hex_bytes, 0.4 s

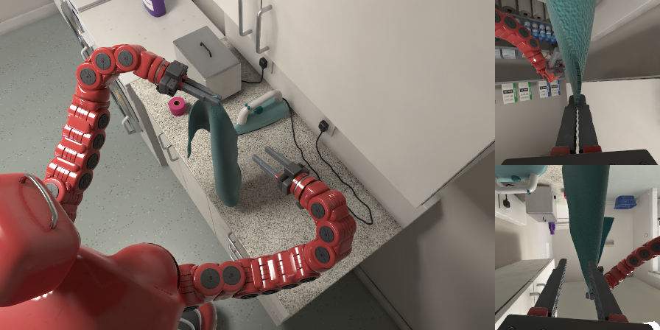R 46 855 492, -64 22 73, -77 -13 -63, 36. L -78 725 579, 90 25 -37, 38 0 93, 3. Camera 1290, 0 88 47, 100 0 0

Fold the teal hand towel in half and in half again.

4678E9A1052E72668C8C180E7F67E081E7ED821FFF
